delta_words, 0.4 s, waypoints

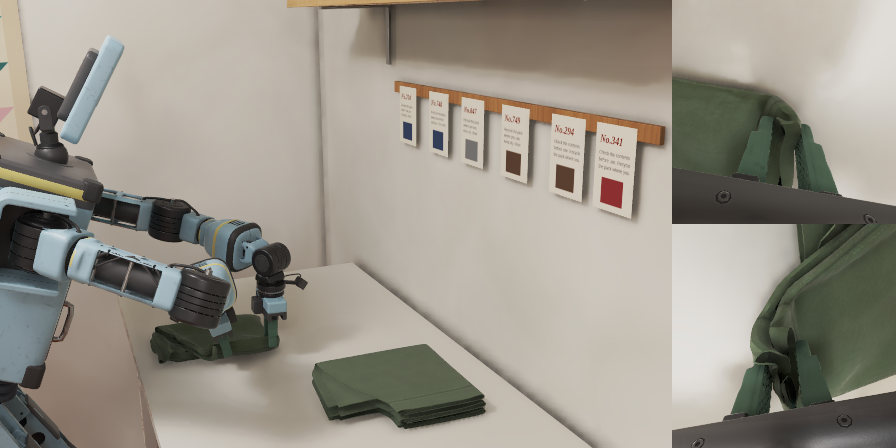R -287 772 1733, 12 93 35, -36 -29 88, 22. L -183 772 1777, -7 100 4, 35 6 -93, 22. Base. Camera 1589, -1 26 96, 100 3 0

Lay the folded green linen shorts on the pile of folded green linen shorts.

R right 13 up 6 near 38 tipnear 8 cw 1 tipright 3 open 3 L right 13 up 4 near 35 tipnear 12 ccw 1 tipright 5 open 6 B500500500
